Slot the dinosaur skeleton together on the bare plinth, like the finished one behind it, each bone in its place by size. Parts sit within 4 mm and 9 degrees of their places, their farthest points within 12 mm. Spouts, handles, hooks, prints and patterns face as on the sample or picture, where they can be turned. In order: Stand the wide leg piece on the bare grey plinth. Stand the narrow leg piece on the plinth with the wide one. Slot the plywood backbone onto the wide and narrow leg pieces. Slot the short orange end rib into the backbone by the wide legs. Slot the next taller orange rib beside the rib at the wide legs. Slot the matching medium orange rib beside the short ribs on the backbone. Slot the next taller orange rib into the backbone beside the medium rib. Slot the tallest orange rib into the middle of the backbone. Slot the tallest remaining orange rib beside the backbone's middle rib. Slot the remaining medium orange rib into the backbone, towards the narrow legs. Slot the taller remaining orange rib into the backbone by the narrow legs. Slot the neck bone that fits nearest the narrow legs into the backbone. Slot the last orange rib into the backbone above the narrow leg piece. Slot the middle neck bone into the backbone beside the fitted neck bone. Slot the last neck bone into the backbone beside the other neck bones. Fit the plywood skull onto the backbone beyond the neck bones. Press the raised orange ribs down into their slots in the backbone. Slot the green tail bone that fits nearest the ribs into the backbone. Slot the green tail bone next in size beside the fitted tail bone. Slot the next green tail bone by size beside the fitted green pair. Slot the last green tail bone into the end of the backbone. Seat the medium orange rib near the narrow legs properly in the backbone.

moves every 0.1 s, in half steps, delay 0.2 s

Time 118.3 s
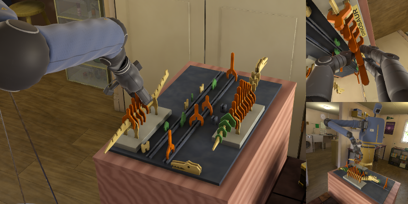C533 R482701573526585546443475578000t500488676i515515679m485507677e435590433

R496512501t500507497i500490496m500498499
R496510501m500498499
R498510501i500489496
R499510502
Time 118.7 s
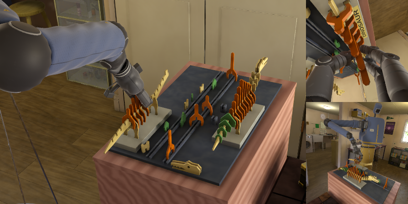C533 R482703573526585546443475578000t500489676i515515679m485505676e435591433

R497510503
R497512503500498500500
R499512502500496500500
R498496501500500500500
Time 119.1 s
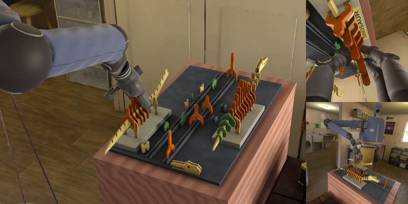C533 R482705573526585546442475578000t500489676i515515679m485505676e436591434

R496496501
R497498503500502500500
hold
hold
